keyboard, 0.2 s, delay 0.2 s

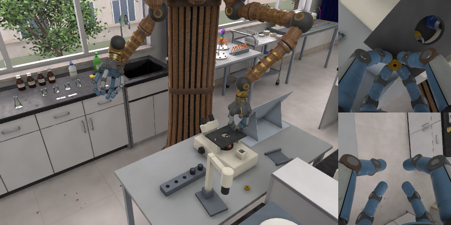R -328 605 1179, -18 71 -68, -98 -10 16, 50, tips 0 -35 179, 35 0 179, 0 35 179, -35 0 179. L 387 890 1282, 0 100 0, -82 0 -57, 20, tips 0 20 179, 20 0 178, -1 -19 178, -20 0 179. Base. Camera 1073, -1 52 85, 100 2 0

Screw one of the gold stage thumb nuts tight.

R> x1 L> q16 z6 thumb 0 3 -1 index 2 0 0 middle 0 -2 0 ring -3 0 0
